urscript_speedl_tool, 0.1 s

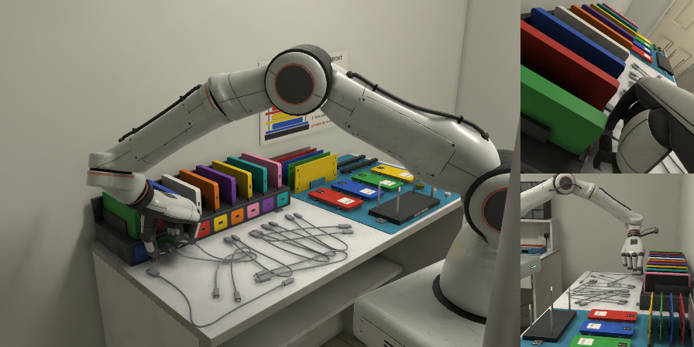R -216 554 1016, -4 99 10, 74 -4 67, 2, tips 25 49 154, 26 80 157, 9 64 89, -15 61 80, -31 60 72. Base. Camera 572, -1 34 94, 100 2 0

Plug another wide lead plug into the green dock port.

speedl(in_tool([0.023, -0.002, 0.009, 0.00, 0.00, 0.00]), a=5)
rq_move(255)
set_thumb([0.000, 0.000, 0.000])
set_index([0.000, 0.000, 0.000])
set_middle([0.000, 0.000, 0.000])
set_ring([0.000, 0.000, 0.000])
set_little([0.000, 0.000, 0.000])
set_base([0.000, 0.000, 0.00])
